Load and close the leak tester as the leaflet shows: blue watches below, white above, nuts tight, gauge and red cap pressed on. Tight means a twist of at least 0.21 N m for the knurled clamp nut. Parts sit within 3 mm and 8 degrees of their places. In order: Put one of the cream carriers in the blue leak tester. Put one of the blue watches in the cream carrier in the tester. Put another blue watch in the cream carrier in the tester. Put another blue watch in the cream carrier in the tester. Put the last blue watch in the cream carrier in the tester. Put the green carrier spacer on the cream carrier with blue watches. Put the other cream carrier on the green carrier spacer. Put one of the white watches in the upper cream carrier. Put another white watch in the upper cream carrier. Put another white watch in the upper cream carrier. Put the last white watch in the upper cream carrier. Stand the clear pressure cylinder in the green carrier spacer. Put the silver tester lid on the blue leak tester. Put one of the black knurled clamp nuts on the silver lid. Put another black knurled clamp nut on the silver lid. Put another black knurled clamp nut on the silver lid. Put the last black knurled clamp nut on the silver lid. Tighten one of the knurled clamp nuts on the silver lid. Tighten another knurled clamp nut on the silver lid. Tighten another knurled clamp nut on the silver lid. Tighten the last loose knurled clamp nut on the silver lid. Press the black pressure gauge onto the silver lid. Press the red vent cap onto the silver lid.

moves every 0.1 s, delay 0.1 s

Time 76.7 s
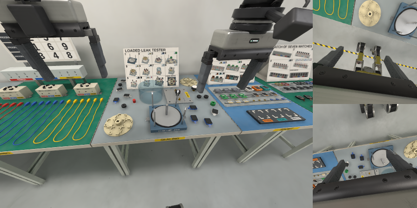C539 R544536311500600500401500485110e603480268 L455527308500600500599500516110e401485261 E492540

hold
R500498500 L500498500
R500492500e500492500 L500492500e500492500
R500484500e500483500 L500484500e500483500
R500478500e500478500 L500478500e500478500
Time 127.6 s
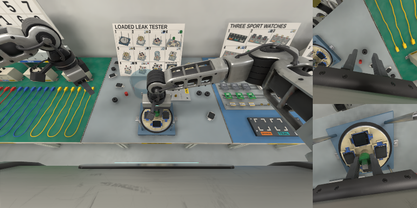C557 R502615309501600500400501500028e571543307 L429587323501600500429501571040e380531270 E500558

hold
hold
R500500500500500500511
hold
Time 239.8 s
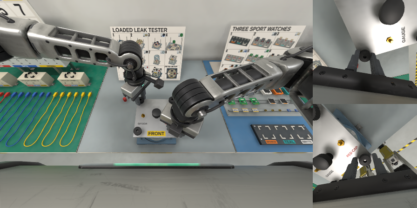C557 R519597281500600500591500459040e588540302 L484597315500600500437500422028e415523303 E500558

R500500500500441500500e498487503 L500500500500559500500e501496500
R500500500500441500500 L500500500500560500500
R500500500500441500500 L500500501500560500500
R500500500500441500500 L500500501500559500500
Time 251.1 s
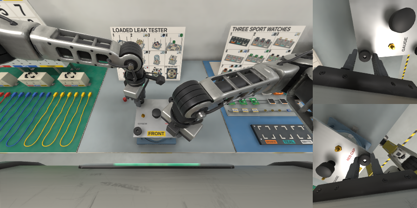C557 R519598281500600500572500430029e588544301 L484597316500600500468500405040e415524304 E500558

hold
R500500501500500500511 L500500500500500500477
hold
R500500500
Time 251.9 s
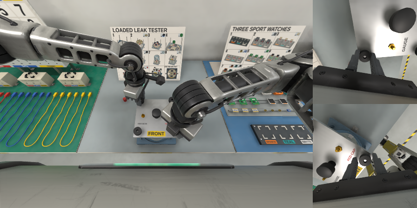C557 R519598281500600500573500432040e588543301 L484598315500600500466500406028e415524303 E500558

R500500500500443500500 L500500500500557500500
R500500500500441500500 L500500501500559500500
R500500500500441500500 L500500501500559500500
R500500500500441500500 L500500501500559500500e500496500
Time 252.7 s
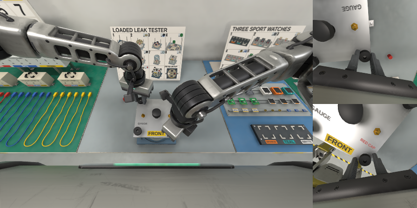C557 R519597281500600500560500580040e586532304 L484597315500600500410500544028e415522304 E500558

R500500500500440500500e497487502 L501500501501559500500e501496500
R500500500500440500500 L501500501501559500500
R500500501500441500500 L501500500501560500500
R500500500499441500500 L501500500501560500500
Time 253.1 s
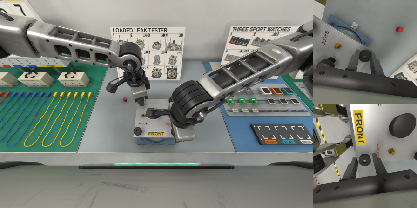C557 R519598281500600500475500597040e585527305 L483598315500600500478500597028e415521304 E500558

R500500500499441500500e497489501 L501500500501559500500
R500500500500441500500 L501500500501559500500
R500500500500441500500 L501500500500560500500e503496501
R501500500500441500500 L501500499500560500500
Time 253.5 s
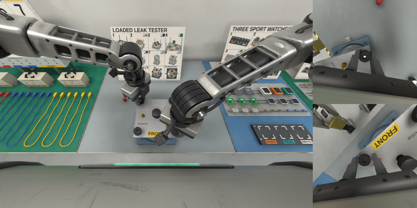C557 R518598281500600500409500541040e583523306 L483598316500600500562500578028e416521304 E500558

R500500500500441501500 L501500499500559500500
R500500500500441500500 L501500499500559500500
R500499500500440500500e494487500 L501500499500560500500
R501500500500440500500 L500500499500560500500e501497500
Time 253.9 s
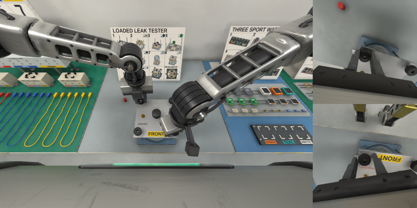C557 R519598281500600500411500454040e582519306 L484598316500600500600500500028e416521304 E500558

R500500499500441500500 L500500499500559500500
R500500499500444500478 L500500499500556500512
R500500500500463500500 L500500499500537500500
L500500500500514500500
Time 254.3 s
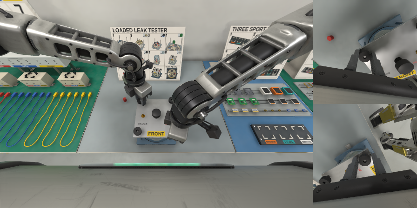C557 R519598281500600500479500402029e580514306 L484598316501600500563500423040e416520304 E500558

R500499500500498500500
R500499500500503500500 L500500500500497500500
R500500500500523500500 L500500500500477500500
R500500500500546500500 L500500500500454500500e500498500
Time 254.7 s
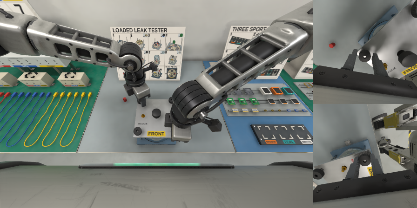C557 R519598281500600500490500401029e580514306 L484598315501600500554500416040e416520304 E500558

R500500500500557500500 L500500500500443500500
R500500500500559500500e504507500 L500500500500441500500
R500500500500559500500 L500500500500441500500
R500500500500559500500 L500500500500441500500
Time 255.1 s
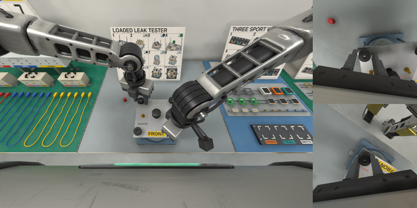C557 R519598281500600500423500437029e581518306 L484598315500600500598500479040e416520304 E500558

R500500500500559500500 L500500500500441500500e500500500
R500500500500559500500 L499500500500441500500
R500500500500559500500e502509499 L500500500500441500500
R500500500500560500500 L500500500500440500500
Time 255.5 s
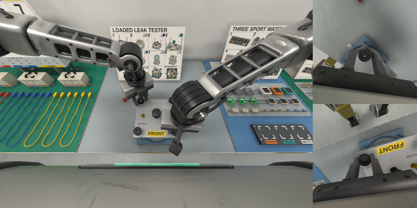C557 R519598281500600500402500521029e583522306 L484598316500600500578500563040e416520304 E500558

R500500500500560500500 L500500500500440500500e499500500
R500500500500559500500 L500500500500441499500
R500500500500559500500 L500500500500441500500
R500500500500559500500e502511498 L500500500500441500500
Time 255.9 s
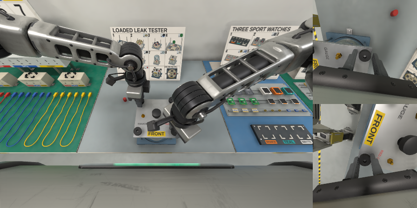C557 R519598281500600500455500589029e585527305 L484598316500600500499500600040e416521304 E500558

R500500500500559500500 L500500500500441500500
R500500500500560500500 L500500500500441500500e500499500
R500500500500560500500e504511498 L500500500500440500500
R500500500500559500500 L500500500500440500500
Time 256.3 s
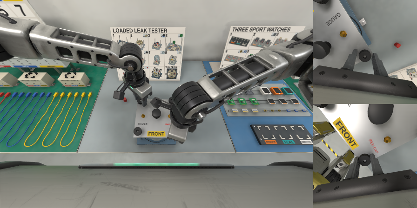C557 R519598281500600500542500591029e586532304 L484598316500600500421500562040e416522304 E500558

R500500500500559500500 L500500500500441500500
R500500500500559500500e501511497 L500500500500441500500
R500500500500559500500 L500500500500441500500
R500500500500560500500 L500500500500441500500e500499500
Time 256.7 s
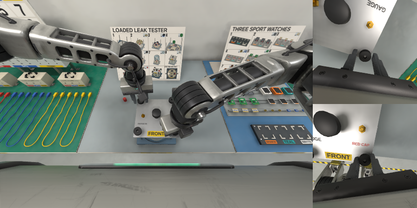C557 R519598281500600500597500524029e587537303 L484598316500600500403500476040e415523303 E500558

R500500500500560500500 L500500500500441500500
R500500500500556500511e501510497 L500500500500443500477
R500500500500536500500 L500500500500463500500
R500500500500514500500 L500500500500486500500
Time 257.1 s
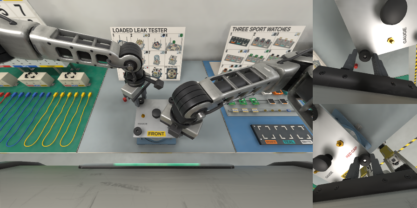C557 R519598281500600500580500440039e588543301 L484598316500600500456500410039e415523303 E500558

hold
R500500500500497500500 L500500500500503500500
R500500500500477500500 L500500500500523500500
R500500500500454500500 L500500500500546500500
